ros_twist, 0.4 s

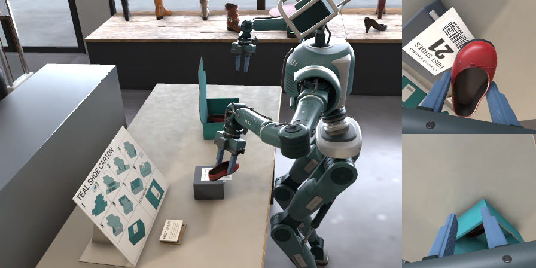R 374 -395 191, 9 23 -97, -92 40 1, 35. L 350 368 136, 21 28 -94, -78 63 2, 51. Base. Camera 121 1637 1060, 20 -83 -52, -98 -19 -7

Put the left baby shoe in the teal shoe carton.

right_twist: {linear: {x: 0.000, y: 0.000, z: 0.000}, angular: {x: 0.00, y: 0.00, z: 0.00}}
right_gripper: {position: 0.035}
left_twist: {linear: {x: 0.044, y: -0.277, z: 0.004}, angular: {x: -0.01, y: -0.01, z: -0.54}}
left_gripper: {position: 0.046}
cmd_vel: {linear: {x: 0.000, y: 0.000}, angular: {z: 0.000}}
